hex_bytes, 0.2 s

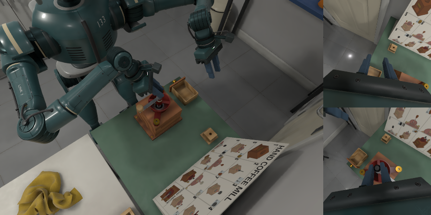R 22 618 408, 60 80 -1, -1 0 -100, 19. L 234 608 500, 42 84 -34, -62 -1 -78, 34. Base. Camera 849, 4 87 48, 100 -4 0

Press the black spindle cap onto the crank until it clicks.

7CE7FC82B7EB805823FF4800800800800800800B0B800800800
